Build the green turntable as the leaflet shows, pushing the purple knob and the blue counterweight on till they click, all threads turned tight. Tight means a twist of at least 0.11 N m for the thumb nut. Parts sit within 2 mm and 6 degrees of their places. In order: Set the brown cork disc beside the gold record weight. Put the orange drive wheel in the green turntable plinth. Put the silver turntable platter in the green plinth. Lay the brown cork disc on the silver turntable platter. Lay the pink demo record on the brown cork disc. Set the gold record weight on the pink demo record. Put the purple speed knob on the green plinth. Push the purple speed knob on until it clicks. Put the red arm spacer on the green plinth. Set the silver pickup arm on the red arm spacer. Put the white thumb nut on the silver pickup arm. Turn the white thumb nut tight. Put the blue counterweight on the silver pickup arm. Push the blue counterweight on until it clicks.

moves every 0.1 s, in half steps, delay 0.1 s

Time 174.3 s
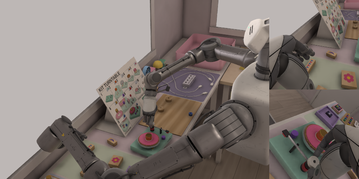C531 R506759594499600501489501401015t516528622i518573624m507547580r489543571e587674634 L430736525548586516520507402104t509510633i525388635m507387635r489387631e476702437

R503498497501396498500
R503498499503398499500e409506434
R503496499503398499500
R503496499503396499500
R504498499503396497500t500504500i500497500e439496439
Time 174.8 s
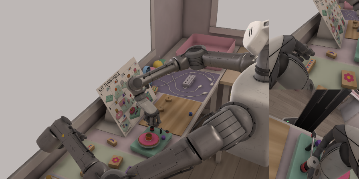C531 R506759593499600499576500434015t516528622i518573624m507547580r489543571e567677620 L430736525548586516520508402104t509510633i525388635m507387635r489387631e476703437

R504498501503398497500t501505500i501495500
R504498501503418499500t501505500i501495500
R504498501504460501500t500501500i500499500
Rt500504499i500496498
Rt501508497i501492496m500500497r500500497
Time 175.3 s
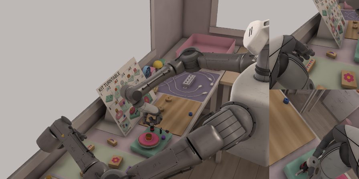C531 R506759593499600500600501495011t517532623i518570624m507547580r489543571e558676612 L430736525548586516520508402104t509510633i525388635m507387635r489387631e476703437

R502498501501522498500t501510497i502490496
R502498501500562500500t500507498i501494498m500500496r500500497e506506506
R502498501499590502500t500507498i501493497m500500497r500500497
R503498503499600502500t500508498i501492497m500500497r500500497
R503498503498602499500t501509497i502491496m500500497r500500497e546508541
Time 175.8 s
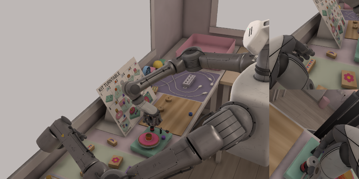C531 R506759593500600501586501449009t517533622i518569623m507547575r489543566e561677614 L430736525548586516520508402104t509510633i525388635m507387635r489387631e476703437

R503496503498602499500t501509497m500500497r500501497
R503498503499602502500t500509497m500500497r500501497e568496557
R506498502499602502500t501509497m500500497
R506496502497602501500t501509497i501492497m500500497r500501498
R506496502497602503500e581486548
